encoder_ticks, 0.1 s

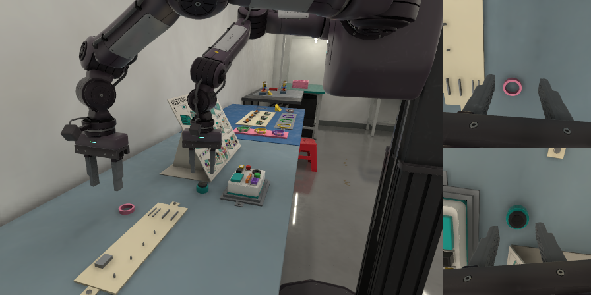R joints 95 -6 -126 78 -55 12 -107, 453 53 74, -1 0 -100, 97 23 -1, 46. L joints 94 29 -124 59 -63 19 34, 605 289 107, 0 -1 -100, 100 0 0, 56. Torso joints 749. Base. Camera 178 774 391, 27 -91 -31, -95 -30 3
3129,1981,617,2940,1423,2183,834,46,3116,2382,634,2724,1336,2262,2430,56,749,0,0,2048

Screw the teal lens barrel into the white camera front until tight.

3115,1965,603,2912,1433,2187,808,46,3117,2382,635,2724,1336,2261,2430,56,749,0,0,2048
